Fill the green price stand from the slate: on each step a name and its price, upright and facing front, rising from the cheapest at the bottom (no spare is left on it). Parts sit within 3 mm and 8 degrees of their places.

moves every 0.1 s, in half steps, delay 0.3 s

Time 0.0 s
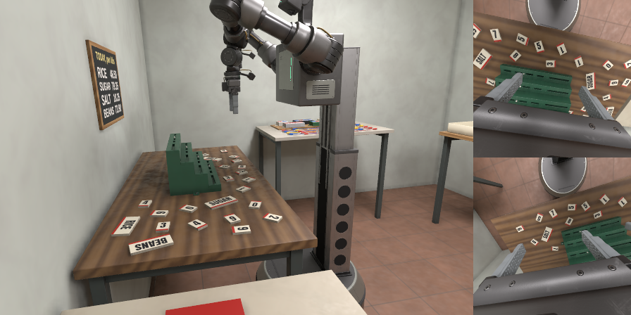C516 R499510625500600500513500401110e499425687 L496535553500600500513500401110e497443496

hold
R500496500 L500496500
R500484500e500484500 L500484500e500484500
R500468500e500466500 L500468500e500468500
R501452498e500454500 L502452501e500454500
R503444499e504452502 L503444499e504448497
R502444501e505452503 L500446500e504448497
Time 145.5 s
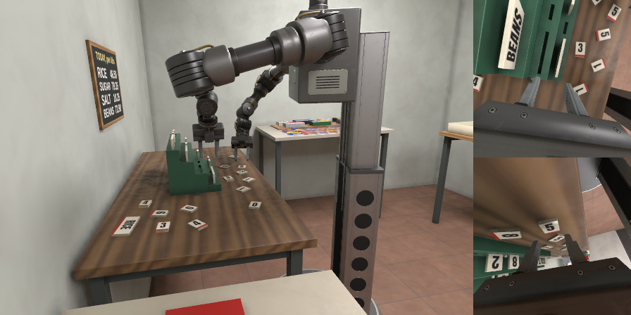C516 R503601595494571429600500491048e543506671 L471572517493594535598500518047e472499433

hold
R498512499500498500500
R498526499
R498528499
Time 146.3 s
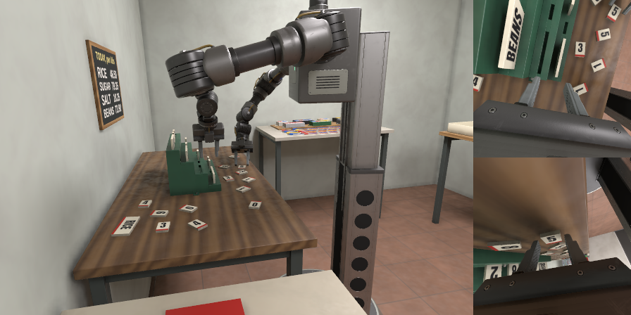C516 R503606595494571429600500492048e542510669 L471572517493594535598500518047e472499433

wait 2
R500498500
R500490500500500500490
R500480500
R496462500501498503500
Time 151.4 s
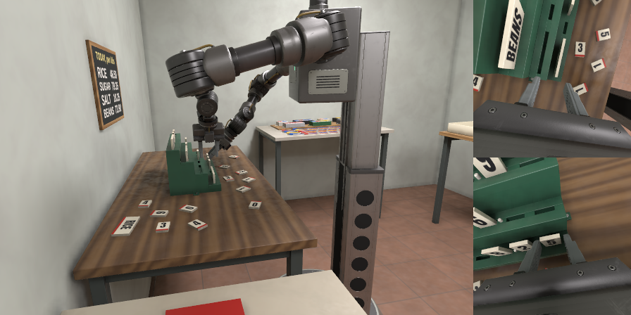C516 R460596603429570487482500598045e532512664 L471572517493594535598500518047e473499433

hold
hold
hold
hold
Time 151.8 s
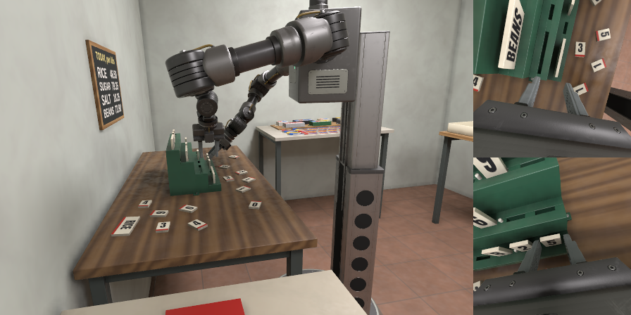C516 R460596603429570487482500598045e532512664 L471572517493594535598500518047e473499433

hold
hold
hold
hold
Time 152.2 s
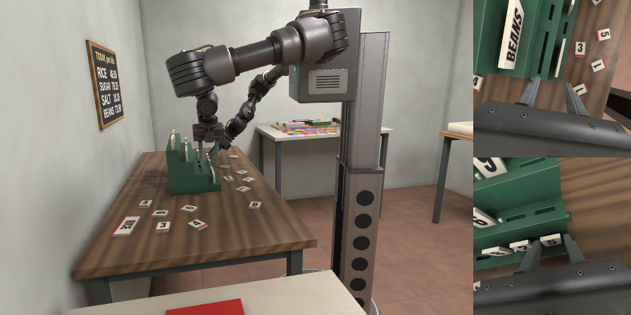C516 R460596603430570487482500598045e532512664 L471572517493594535598500518047e473499433

hold
R506496501
R517490502
R534482509
R548474516
R552476530496504491500
R549482539491508482500
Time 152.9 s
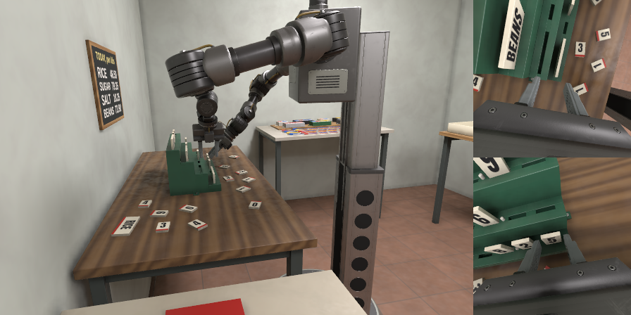C516 R464594603430570487482500598045e534511665 L471572517493594535598500518047e473499433

R538488545491510475500
R530494545491512470503
R526498545488516467500e496448512
R524502549488518462500e492456507
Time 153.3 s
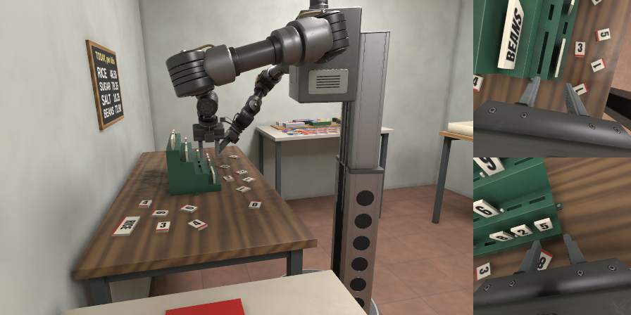C516 R474590610437576486487506599045e542503671 L472572517493594535598500518047e473499433

R526504554489522456500e488462505
R528506562490526450500e479468498
R531510570493530444500e468472492
R531514575495534441500e457478487
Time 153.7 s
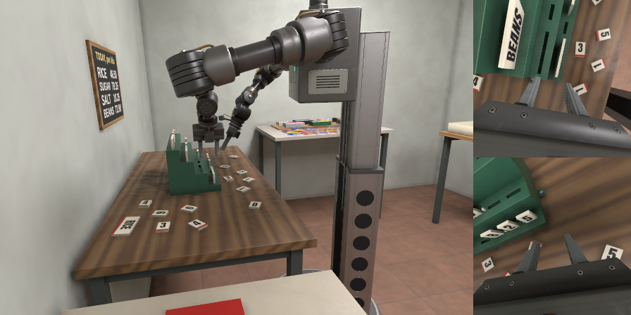C516 R479590620456589486502516599048e542494673 L471572517493594535598500518047e473499433

R528518576498536440500
R526522572501534442500
R520524560504528453500
R515526549506522463500
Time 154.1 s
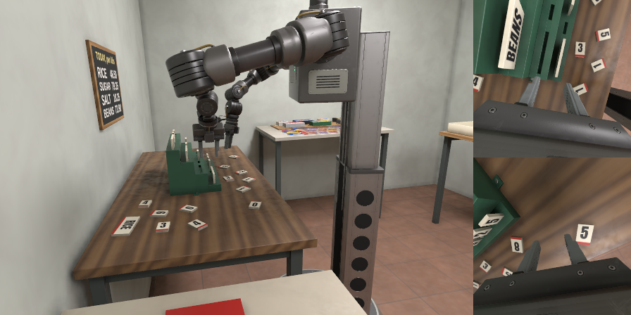C516 R486593635491599488531514594048e534489671 L472572517493594535598500518047e472499433

R511530535504514475500
R507532526502508488500
R504528513
R502520505501500498500
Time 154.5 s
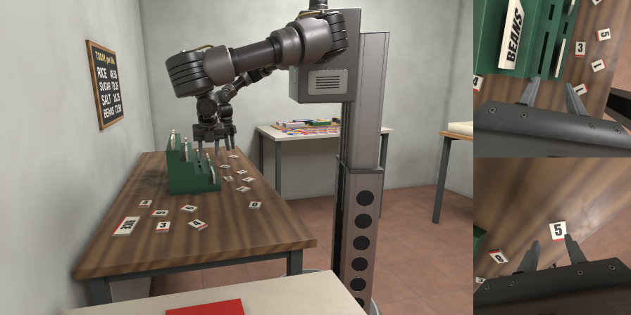C516 R489598645516598489548502588048e524492666 L471572517493594535598500518047e472499433

hold
R500504500
hold
R500500500
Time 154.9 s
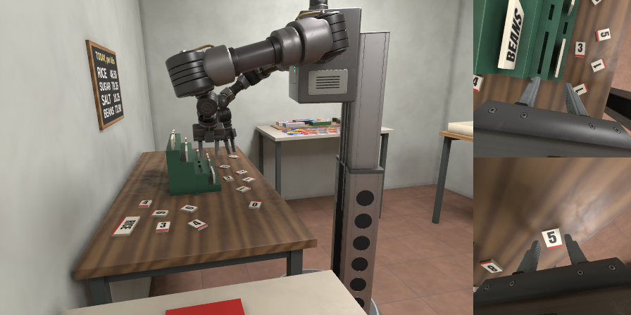C516 R490603647518598489549500587048e522495664 L471572517493594535598500518047e472499433

hold
R500506500
R500518500502500501500
R500526500
R500524500
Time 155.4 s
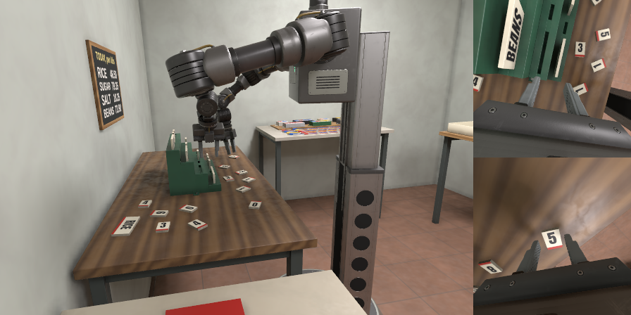C516 R489603648518598490549500587048e522495664 L471572517493594535598500518047e472499433

R500518500500500500479
hold
hold
hold
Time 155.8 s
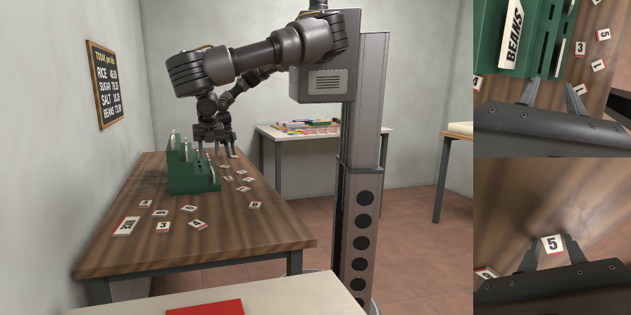C516 R489608648518598490549500587048e521498662 L471572517493594535598500518047e472499433

hold
hold
R500494500
R500486500
R501470498
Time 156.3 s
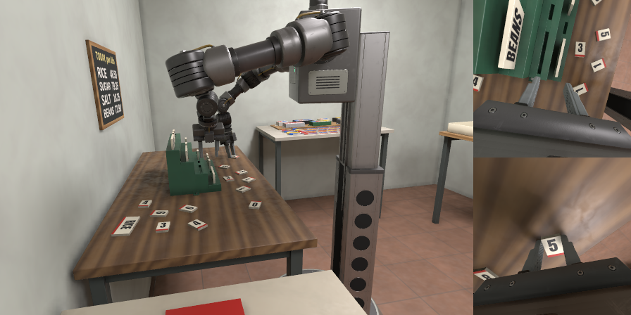C516 R489608647518598490549500587035e521498662 L471572517493594535598500518047e472499433

R497450496
R489430490498498504500
R475414475497496510500
R460406461496492521500
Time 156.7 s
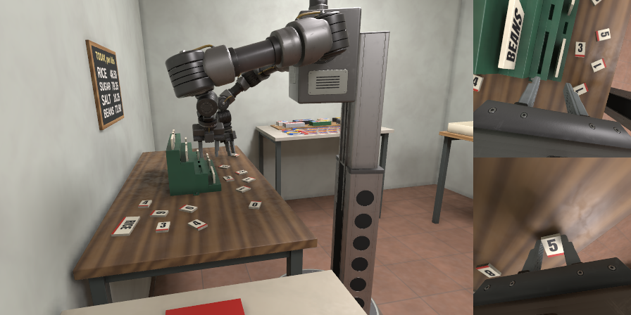C516 R489602647518598490549500587035e523495664 L471572517493594535598500518047e472499433

R444406448494488533500e529450522
R430408439493482544500
R424412433493480553500
R419418431495480556500
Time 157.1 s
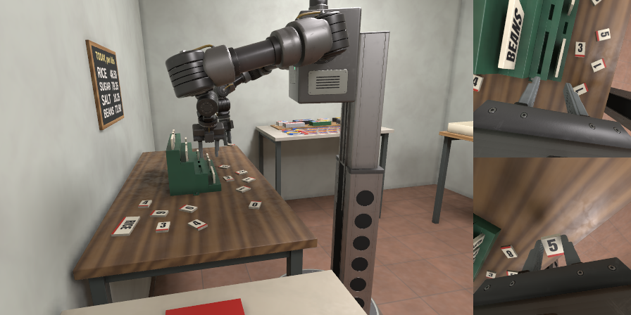C516 R481584640504599489543508590035e528485668 L471572517493594535598500518047e473499433

R413420430498480560500
R409426428502478562500
R408430425503480563500
R408436425505482564500
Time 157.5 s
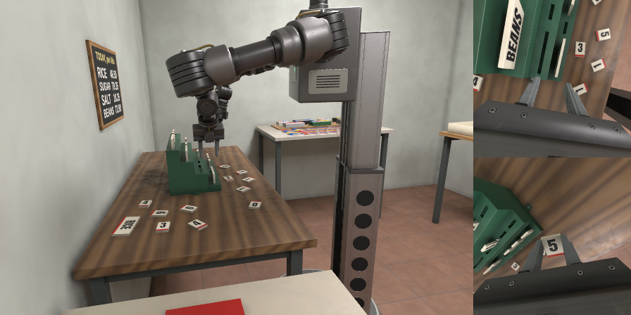C516 R465567626469594484523524594035e533481671 L471572517493594535598500518047e473499433

R409444428509484561500e481524490
R413454434511486557500e471528482
R413466437512490551500e464540479
R419480444509494543500e458548469
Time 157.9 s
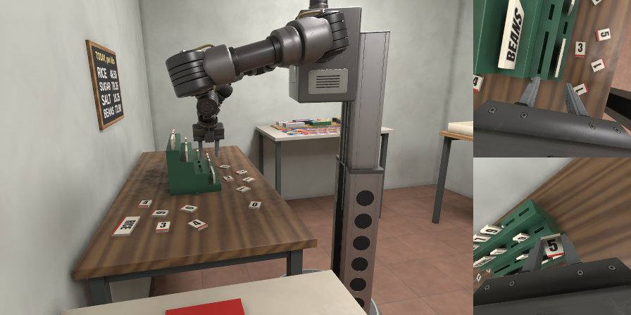C516 R446553611434573481499524597035e531484670 L471572517493594535598500518047e473499433

R424496451507496533500
R436510462506496523500
R449522473
R464524483502500505500
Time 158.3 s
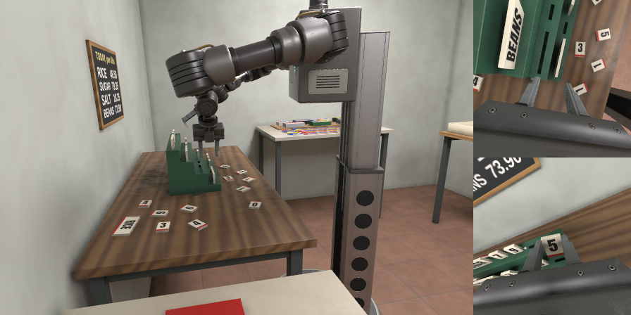C516 R429548599416551481488516598035e523492665 L471572517493594535598500518047e473499433

R478520491
R490514497
hold
R500502500
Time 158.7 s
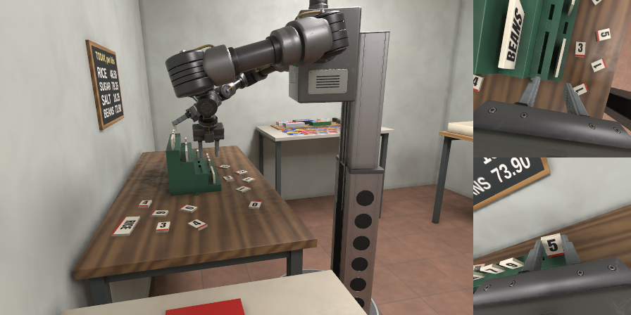C516 R421552595413546481486513598035e517498659 L471572517493594535598500518047e473499433

hold
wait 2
R500506500
R500510500
R500510500
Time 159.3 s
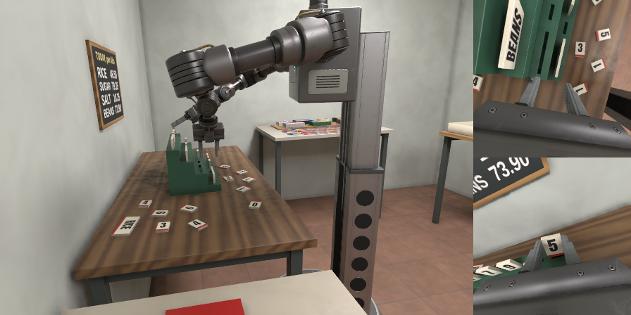C516 R420553595413546481486513598035e517498659 L471572517493594535598500518047e473499433

R497508501
R496506503
R497504505500500504500
R501504503501498512500
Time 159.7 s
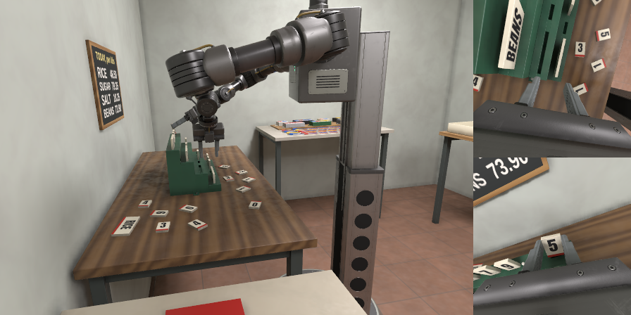C516 R420554595413546481486513598035e516499658 L471572517493594535598500518047e473499433

R504504502501498516500
R505506503501498519500
R506506501503500520500 L500500500
R505504498505500521500
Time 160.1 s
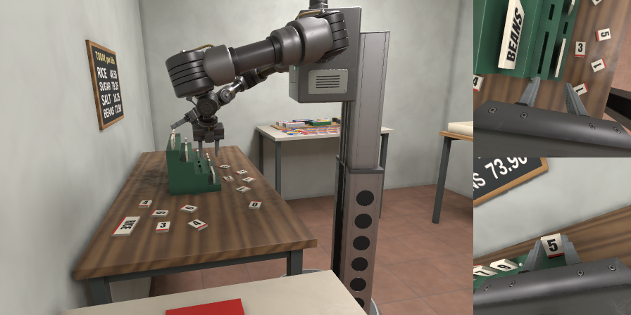C516 R420555596411542481485512598035e518502658 L471572517493594535598500518047e473499433

R506504497508500520500
R506504497508498520500
R505506498508500515500
R504504497507500513510
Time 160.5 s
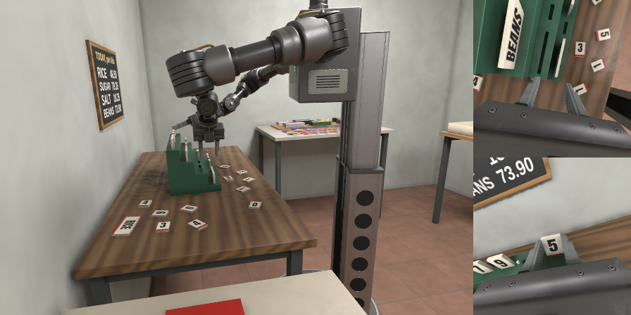C516 R421556596407530481483508598035e520509657 L471572517493594535598500518047e473499433

R504502497505500507500
hold
hold
hold
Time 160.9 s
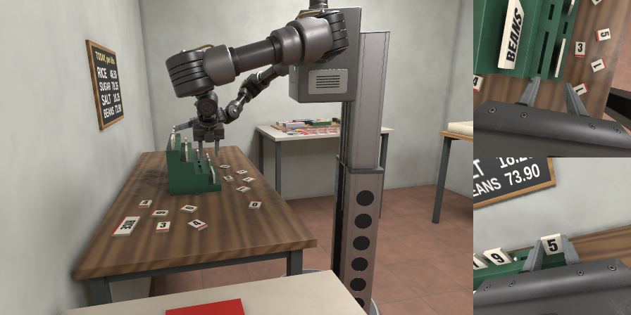C516 R422557595404521482482500598042e520513655 L471572517493594535598500518047e473499433

hold
hold
hold
hold
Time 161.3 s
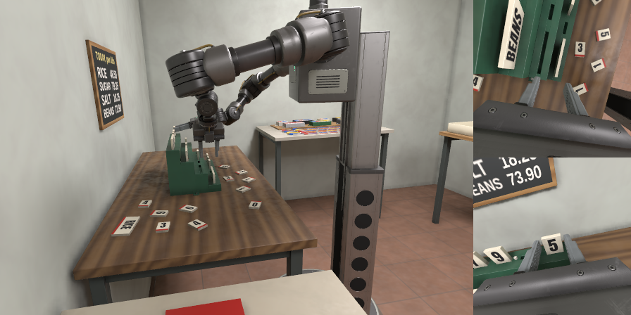C516 R422557595404521482482500598045e520513655 L471572517493594535598500518047e473499433

hold
hold
hold
hold
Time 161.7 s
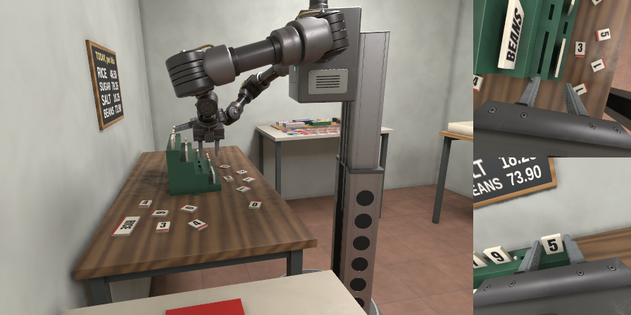C516 R422557595404521482482500598045e520513655 L471572517493594535598500518047e473499433

hold
hold
hold
hold
hold
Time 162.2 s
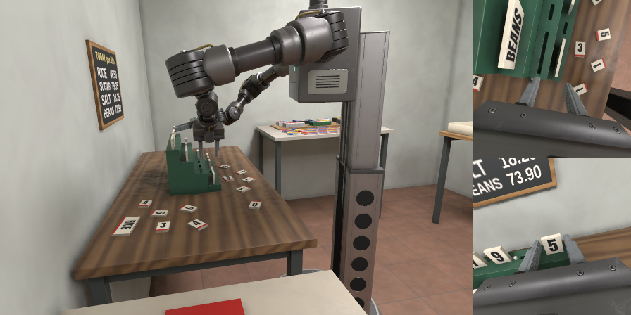C516 R422557595404521482482500598045e520513655 L471572517493594535598500518047e473499433

R506496501 L500492500
R515492501 L500480500
R530484507 L500462500
R540478514e523482525 L500448500
R540482536502502492500 L503436499
R529492556504504484500 L500428500e491442500
R516502565506504480500 L500434500e492432503
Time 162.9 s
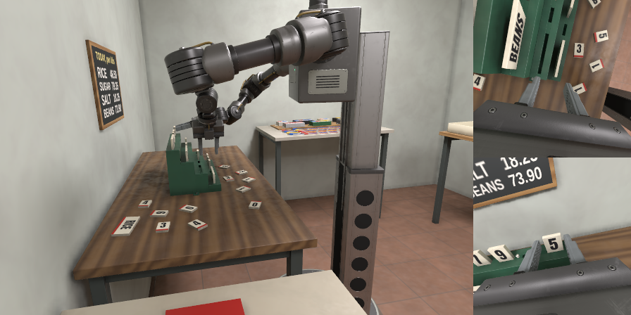C516 R426555596404521483482500598045e524511659 L471567517493593535598500518047e471494433

R506510557506502480500 L500450500e494432503
R500510547504502484500 L500466500
R497508537502502488503 L500478500
R496506525502502492500
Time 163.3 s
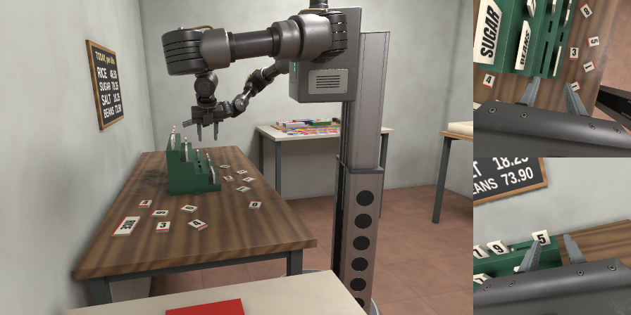C516 R432554607406531485484499599045e530502666 L472554517493594535598501518047e470481433

R498504517
R500502509501500498500
R501500503 L500500500
hold
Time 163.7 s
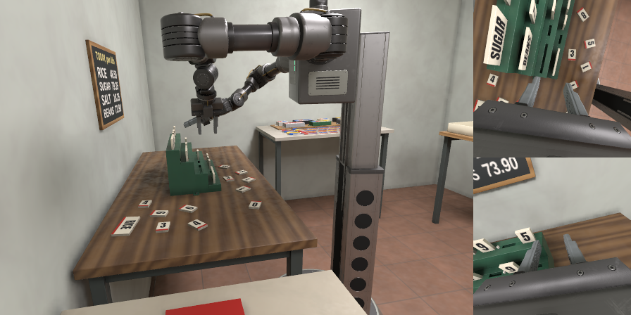C516 R431556614409539487485498599045e532499668 L471550517493594535598500518047e470478433

hold
hold
hold
hold
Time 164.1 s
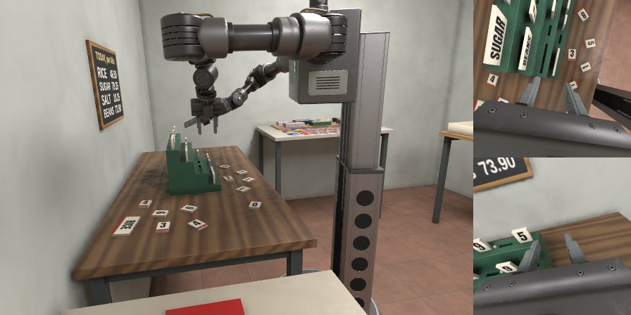C516 R431556615409539487485498599048e532499668 L471550517493594535598500518047e470478433

B500500495
B500500482
R501500503 B500500463
B500500448
R503500506 L501498507 B500500439
R504500505 B500500439
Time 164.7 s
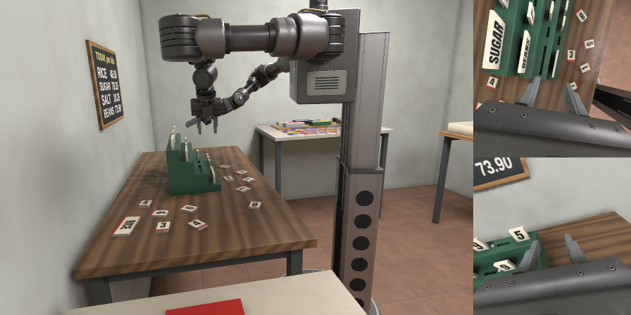C516 R436556622408539492490498599048e539499671 L471550522495593535599500513047e466478439

L502500501 B500500447
B500500462
R497498494 B500500480
L498500495
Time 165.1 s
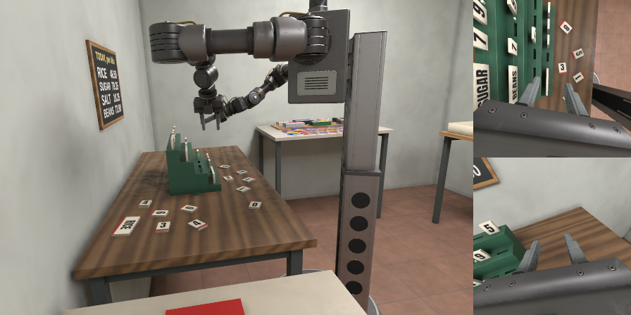C516 R457556647408539507507498600048e567499676 L474550543501594535600500496047e454478461

R496500495 L498500495
R497500496 L497500496
hold
hold
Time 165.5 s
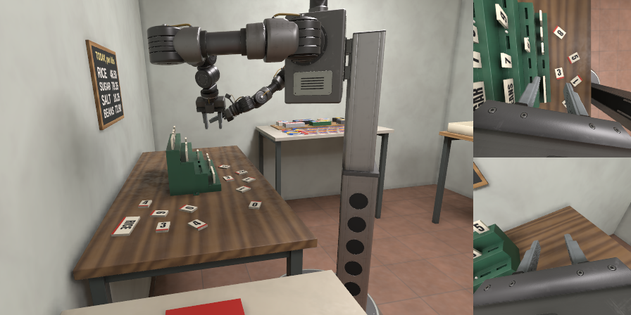C516 R461556651409539511511498599048e572499677 L475550546502594535600500492047e452478465

L502500492500500500516
L502502479
L500506457496498500500
L495512436493498501500
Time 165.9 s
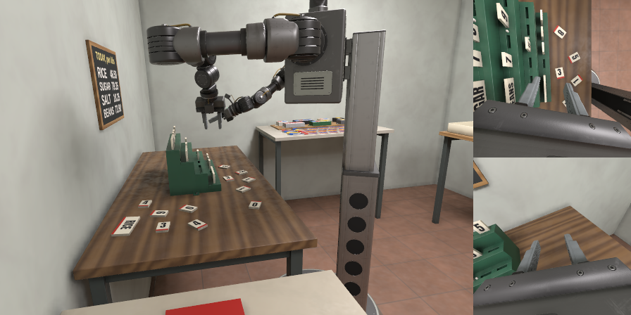C516 R461556651409539511511498599048e572499677 L475550545502594535600500492047e452478464

L485518416489498499500
L474526398487496500500e507496422
L459534388485496499500e511484413
L448540387484496501500e516490418
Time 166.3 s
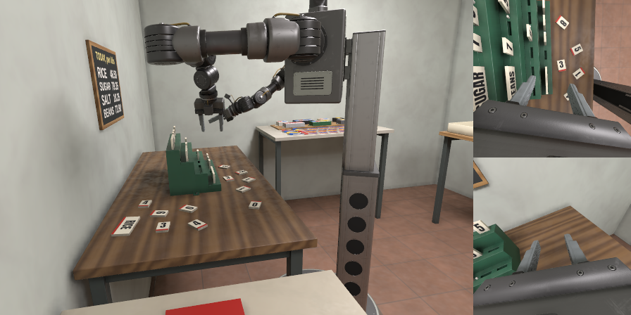C516 R461556651409539511511498599048e571499677 L473552533502595531600500493063e452479455

L439542392485496499500e517504421
L435546391485496499500e517512428
L431548399487496500500
L429550402486496502500
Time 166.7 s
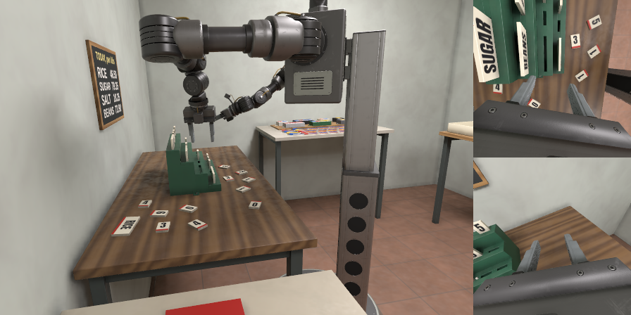C516 R461556651409539511511498599048e572499677 L463560511502598521600499497063e455478438

L426552405486496502500
L423552410488496501500
L422554416490496502500
L418556419490496502500
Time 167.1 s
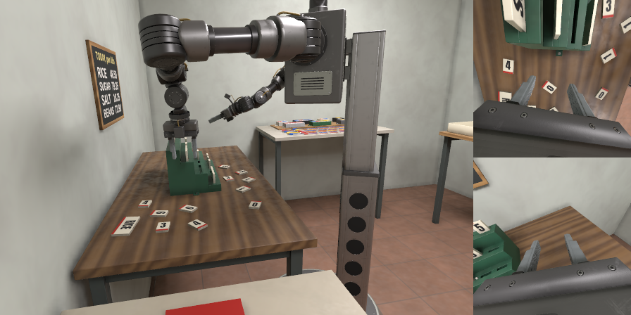C516 R461556651409539511511498599048e572499677 L448570490501599511600499499063e459481426

L420560424490498502500
L422562430490498502500
L426562439492498503500
L429560445
